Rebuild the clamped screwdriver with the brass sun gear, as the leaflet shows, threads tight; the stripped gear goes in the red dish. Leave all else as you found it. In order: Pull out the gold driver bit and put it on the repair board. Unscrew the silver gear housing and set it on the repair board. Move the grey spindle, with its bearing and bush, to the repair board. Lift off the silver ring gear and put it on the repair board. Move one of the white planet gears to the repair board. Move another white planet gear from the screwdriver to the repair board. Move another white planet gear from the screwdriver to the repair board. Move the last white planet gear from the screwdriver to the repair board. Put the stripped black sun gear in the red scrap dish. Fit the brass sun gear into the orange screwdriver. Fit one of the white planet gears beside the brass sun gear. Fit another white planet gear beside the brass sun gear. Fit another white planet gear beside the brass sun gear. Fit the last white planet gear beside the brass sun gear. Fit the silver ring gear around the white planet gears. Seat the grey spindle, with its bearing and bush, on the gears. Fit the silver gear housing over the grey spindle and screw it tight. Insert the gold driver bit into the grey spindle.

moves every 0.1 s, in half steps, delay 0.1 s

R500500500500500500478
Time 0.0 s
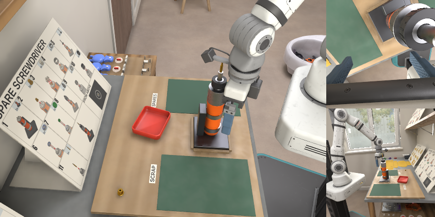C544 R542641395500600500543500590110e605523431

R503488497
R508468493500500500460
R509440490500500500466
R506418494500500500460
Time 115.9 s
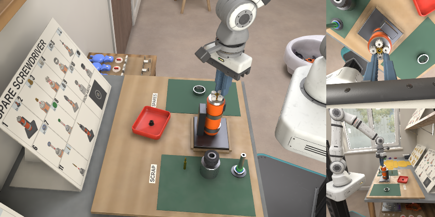C544 R537638415500600500434500575010e608522437

hold
R500502500500500500510
hold
hold
hold
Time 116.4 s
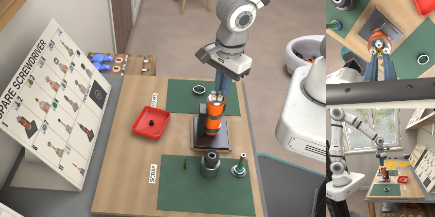C544 R537638415500600500434500575010e607522437

hold
hold
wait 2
R500484500
R499470503500500500507
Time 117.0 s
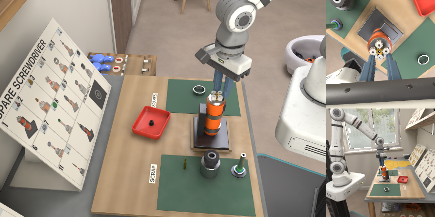C544 R537638415500600500434500575020e607522437

R498466513
R495472529499500498515
R489490555
R485512577500502500508
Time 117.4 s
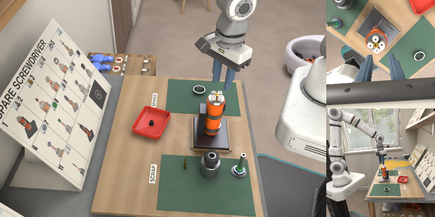C544 R537632418500600500434500575033e611522439

R482534589500506500500
R483548591500512500508
R482558589503530501500
R485564584503548501507
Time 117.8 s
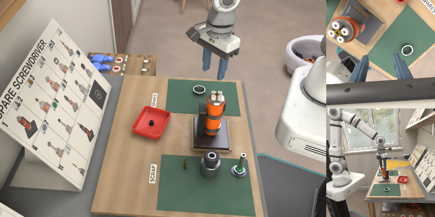C544 R533638436500600499438501578049e607522442

R487572577502558499500
R487580570502564499500
R489588559502562499500
R493588545503554501500
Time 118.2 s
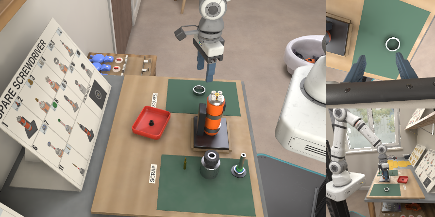C544 R531653453501600499474501597056e593526447

R497574527501540502500
R498554511501526502500
R499528504
R500508500500504500500
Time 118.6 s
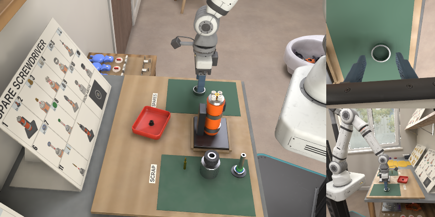C544 R530669460500600499505501600056e580533451

hold
hold
R500514500
R500528500
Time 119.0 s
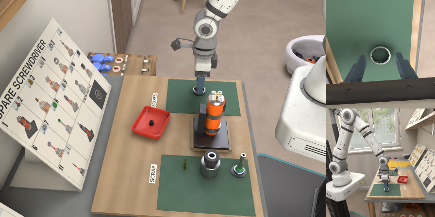C544 R529670460500600499507501600056e579533452

R500526500
R500514500
R502506499
R500502500
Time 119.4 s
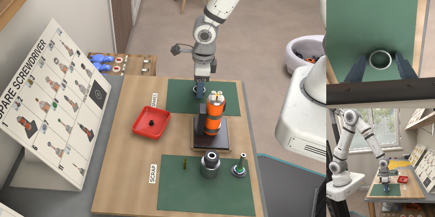C544 R530675460500600499507501600056e575536452

hold
R500498500502500499460
R500500500502500499460
R500500500500500500460
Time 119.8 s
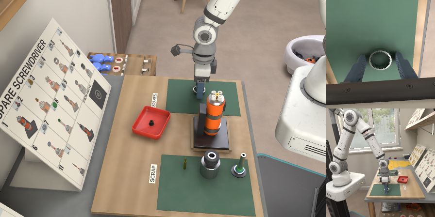C544 R530675460500600500507500600055e575536452

R500500500500500500460
R500498500500500500490
R500498500500500500490
R500500500500500500490
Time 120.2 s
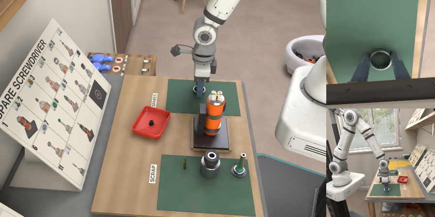C544 R529675460500600500507500600040e574536452

hold
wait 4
R500478500
R500454500
R502432495
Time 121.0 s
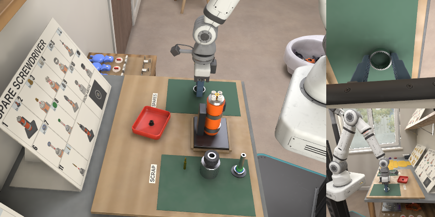C544 R529674460500600500507500600040e576535452

R502420487
R503412471
R504410458
R507416442
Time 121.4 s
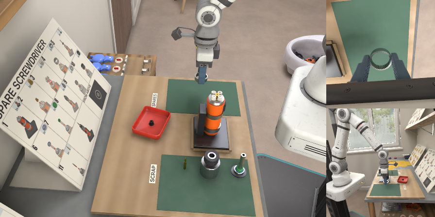C544 R530657457500600500507500600040e590528448

R508424432
R507432423
R509440418
R511448411
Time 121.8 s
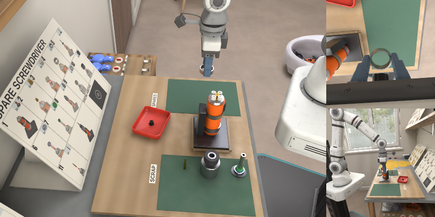C544 R531640442500600501507499600040e603523443

R509456406
R509470406
R509482412
R506498432
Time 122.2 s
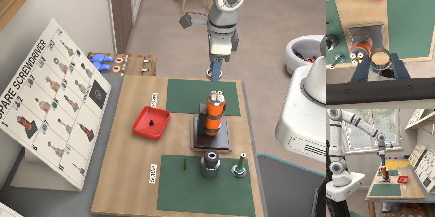C544 R533630423500600501507499600040e610522439

R503512454
R501524478
R500528494
R500518500
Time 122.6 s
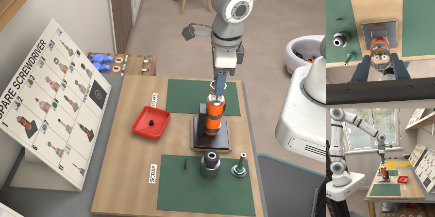C544 R534632412500600501507499600040e607522437

hold
hold
hold
R500502500
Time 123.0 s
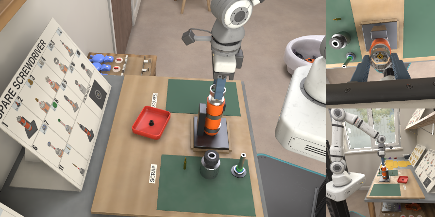C544 R534634412500600500507500600040e606523436

R500506500
R500508500
R500510500
hold
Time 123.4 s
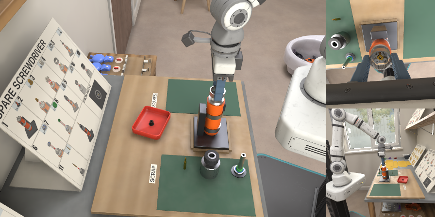C544 R534636412500600500507500600040e606523436

hold
hold
R500506500
R500512500
R500512500
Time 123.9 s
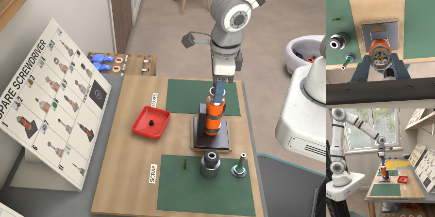C544 R534637412500600500507500600040e605523436

R500508500
hold
hold
R500500500500498500516
hold
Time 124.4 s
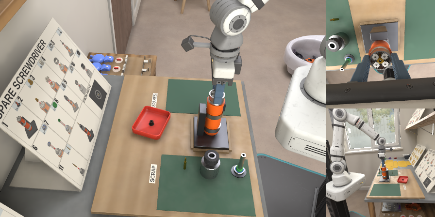C544 R534639412500600500507500600040e604523435

hold
hold
hold
hold
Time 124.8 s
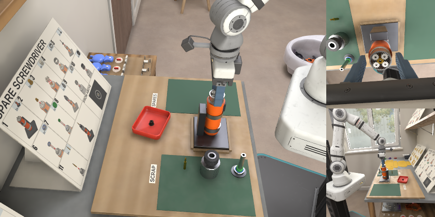C544 R534639412500600500506500600056e604523435

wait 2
R500484500
R501468497498502501493
R506464487
R513470472500500500488
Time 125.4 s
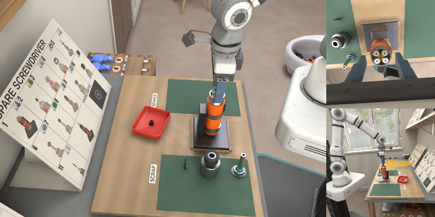C544 R534634412500600499507501600050e606523436

R524484447
R534496429500500500493
R539512418500500500500
R540528416500500500493
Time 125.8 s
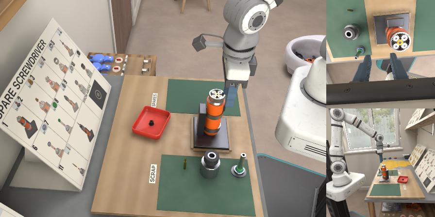C544 R540632399500600500507500600035e609522435

R538546421
R533558431
R526570446
R518576460
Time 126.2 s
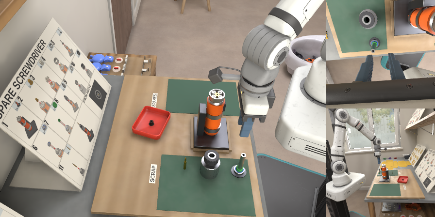C544 R547642383499600501507500600028e606524427

R511566477
R506548492
R502524499
hold
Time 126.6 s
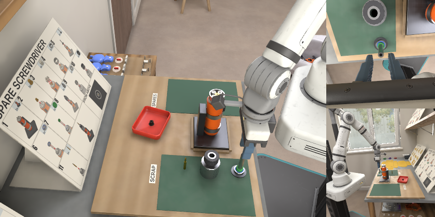C544 R549655378500600500507500600028e598528419

hold
hold
hold
R500530500
R501558502
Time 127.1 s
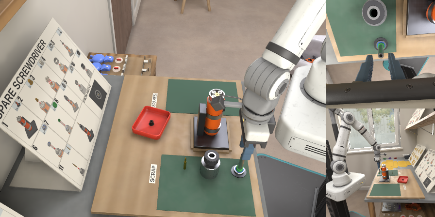C544 R549656378499600500507500600028e598528418

R498560501
R500544500
R501526502
R500516500
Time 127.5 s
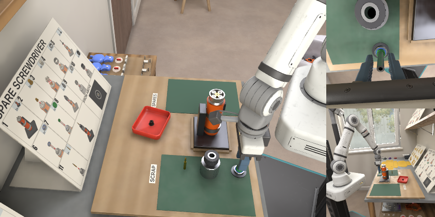C544 R549667378500600500507500600028e591532413

hold
R500502500
R500500500500500500472
hold
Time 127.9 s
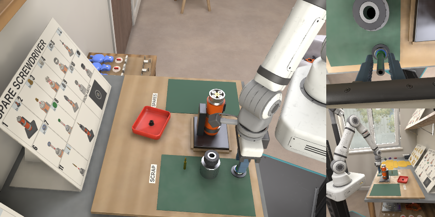C544 R549669378500600500507500600028e590533412

hold
hold
hold
hold
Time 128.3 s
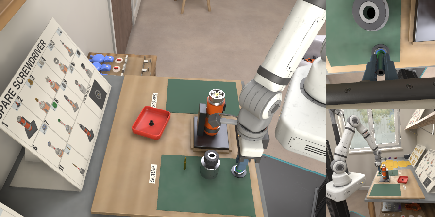C544 R549669378500600500507500600012e590533412

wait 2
R500480500
R500458500
R500438500
R501428502
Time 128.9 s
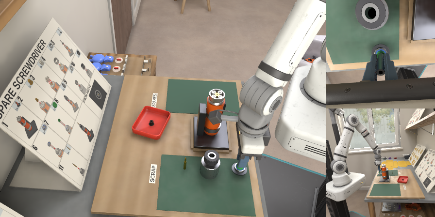C544 R549664378500600500507500600012e592531414

R498418507
R493412515
R485412531
R479416543
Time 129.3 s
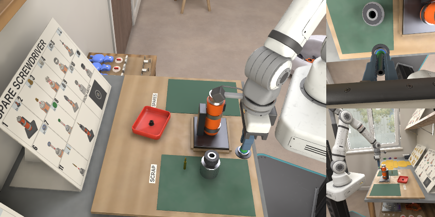C544 R548647380499600500507500600012e602526423

R474424554
R471432561
R465442570
R463450575
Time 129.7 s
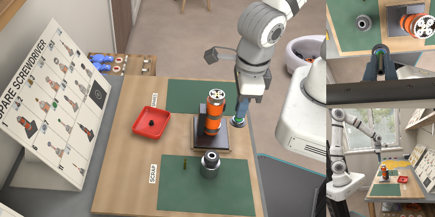C544 R543630391500600499507501600012e611522433

R465464574
R467478569
R474496554
R483512536
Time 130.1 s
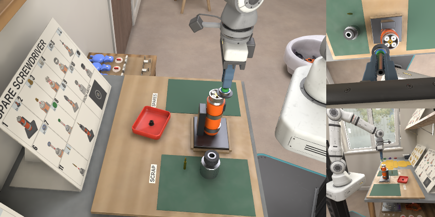C544 R536622407500600499507501600012e613521438

R491526516
R497532503
R500526500
R500516500
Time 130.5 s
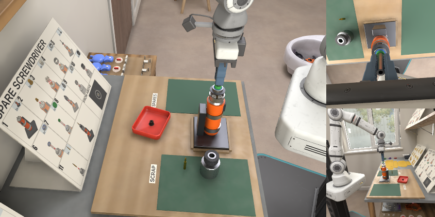C544 R534627412500600500507500600012e610522438

hold
hold
R502502499500500500516
hold
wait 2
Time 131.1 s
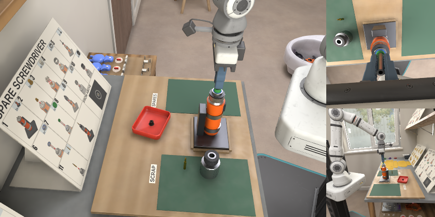C544 R534628412500600500507500600012e610522437

hold
hold
hold
hold
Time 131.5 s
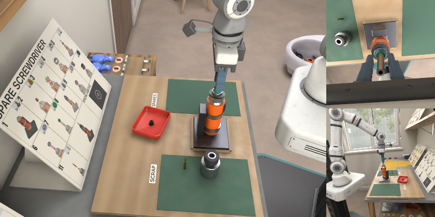C544 R534629412500600500507500600028e609522437

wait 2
R500480500
R500460500
R500442500
R499436496500500500507
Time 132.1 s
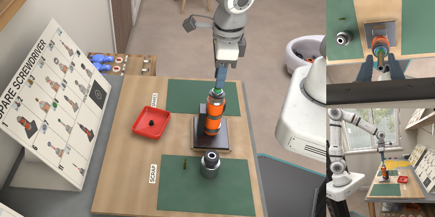C544 R534625412500600500507500600028e612522438

R498444484
R497462467499500498512
R491484439
R488506417500500500507
